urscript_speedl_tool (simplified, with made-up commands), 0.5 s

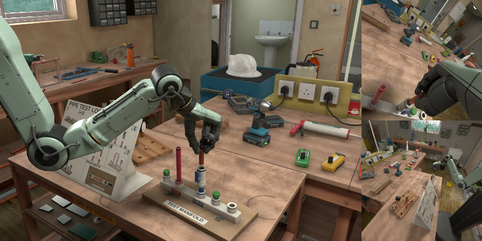R 55 429 860, 1 100 0, 82 -1 57, 5, tips 20 42 148, 30 66 150, 8 66 150, -14 51 67. Base. Camera 1516, -1 37 93, 100 2 0

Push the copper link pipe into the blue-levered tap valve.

speedl(in_tool([0.001, 0.001, 0.031, -0.01, -0.02, 0.00]), a=5)
rq_move(255)
set_thumb([0.000, 0.000, 0.000])
set_index([0.000, 0.000, 0.000])
set_middle([0.000, 0.000, 0.000])
set_ring([0.000, 0.000, 0.000])
set_base([0.000, 0.000, 0.000])
